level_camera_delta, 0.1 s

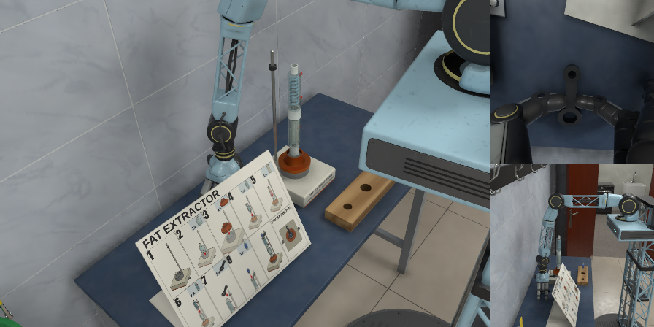R -125 1028 1026, -3 100 -5, -56 -6 -83, 11, tips 0 -21 156, 30 115 164, 0 14 159, -30 116 164. Camera 1033, -5 65 76, 100 7 0

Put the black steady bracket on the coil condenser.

R500490500500500500489t500504498i500492505m500491497r500492505
